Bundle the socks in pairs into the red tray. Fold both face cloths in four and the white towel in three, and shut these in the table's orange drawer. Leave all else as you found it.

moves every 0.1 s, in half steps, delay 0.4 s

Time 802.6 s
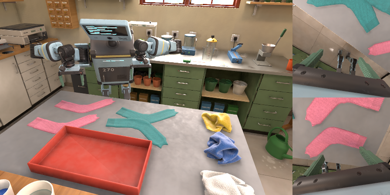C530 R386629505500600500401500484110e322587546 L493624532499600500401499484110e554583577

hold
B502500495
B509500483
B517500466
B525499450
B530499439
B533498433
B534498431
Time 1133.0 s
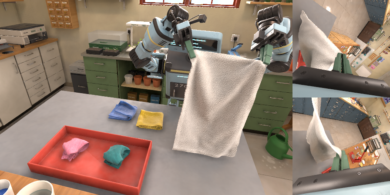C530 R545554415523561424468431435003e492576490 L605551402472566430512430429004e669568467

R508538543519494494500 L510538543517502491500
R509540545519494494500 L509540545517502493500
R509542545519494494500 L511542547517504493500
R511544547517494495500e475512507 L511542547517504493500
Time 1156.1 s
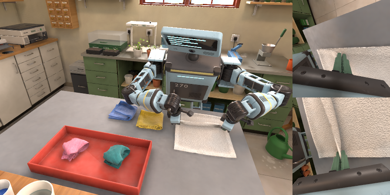C530 R551665460530587539485545412003e480634489 L615663448510588546443543430004e679612457

L507490484499492494500
L507494484499490496500
L507500484499488494500
L509506484498488492500
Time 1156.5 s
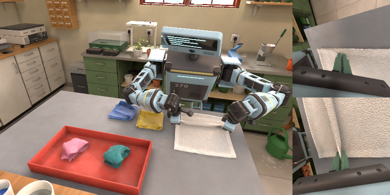C530 R551665460530587539485545412003e480634489 L616661446510588546447544428004e679612457

L510508486498488492500
L510508486497488494500
hold
L506504497499498496500
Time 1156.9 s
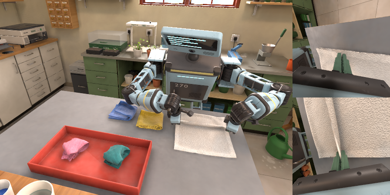C530 R551665460530587539485545412003e480634489 L617660443510588546454545423004e678611457

hold
hold
L498504502
R498500500502500500510 L494506503500500500510
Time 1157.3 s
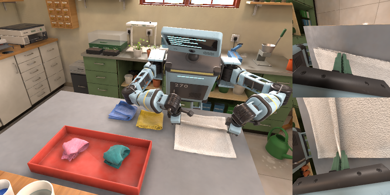C530 R552665460530587539485545412003e480634489 L618662441509588546461545420004e678611457

R498500498502500500506 L496506503500502500505
R500498498500500500514 L498500500500502500516
R500494498e497488496 L498496498
R499492496500500500522e495480497 L499492496500500500519
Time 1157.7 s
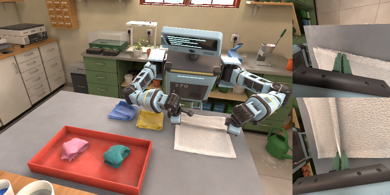C530 R552665460530587539485545412003e480634489 L618662441510588546461546420004e678611457

R498486492498500500500 L499488494498498500500
R500478488496500501507 L496480491496498499506
R498464480493500503500e506468489 L493468483490496500500
R496452470489500504503e504442487 L491456473484492501503e498466498
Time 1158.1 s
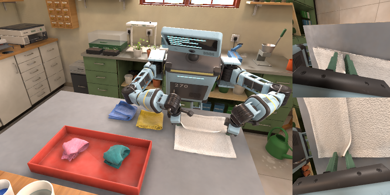C530 R551664459530587540485545412029e480633489 L617662441510588546461546420030e677611456

R495446462485500505500e506438487 L490450467480490500500
R496448456483502505500e508448490 L487450464478490500500
R494450446477502507500 L483450456474490503500
R493452440473504505500 L480450449470488504500
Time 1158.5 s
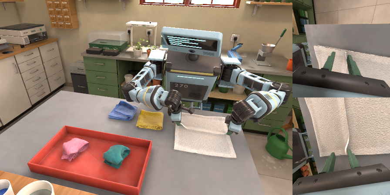C530 R551657455529589535484540410041e480624487 L616655437509591540464540416041e677607456

R495456440473504505500 L482454450470488504500
R494462446474502505500 L483460456474490503500
R498478468484502503500 L491476473484494503500
L496492491494498501500
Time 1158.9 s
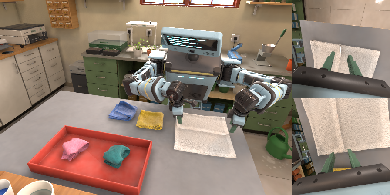C530 R550647445525594522482527405041e482616485 L613646429505597525469526408041e675602456

R500500498498500500500
hold
hold
hold
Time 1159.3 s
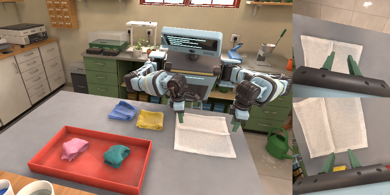C530 R549641436523597508480513403041e484610484 L611639422502599511475511404041e674597456

L500502500
hold
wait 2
R495514476501500504500 L498514480500498500500
R491528451502500510500 L494528458500496500500
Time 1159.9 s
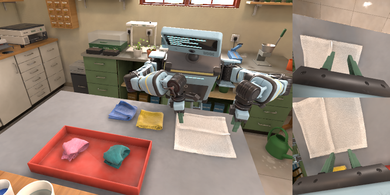C530 R549641436523597507480512403041e484610484 L611639422502599510475511404041e674597456

R487538435504500511500 L493538442500494498500
R487540433502500512500 L493540440498494498500
R488542437502500512500 L492540447498494500500
R489542445500498512500 L493542452500494500500
R492546457500498512500 L495546462
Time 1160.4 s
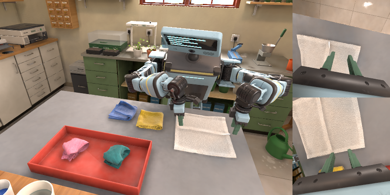C530 R548644431520598508479512403041e487610482 L610642418502599511476511403041e671598455

R494548467500500512500 L497548472498496498500
R495550476500500512500 L496548480
R497546484498500511500 L497546486498498500500
R498538492 L499536494
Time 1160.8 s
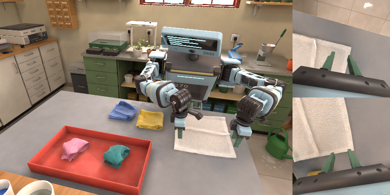C530 R545652418511599510479513403041e500610478 L608650406502599511481511402041e664603452

R499526496498500502500 L500524498
R500518498 L500518500500500500500
R500514500e498500500 L500514500
R500508500
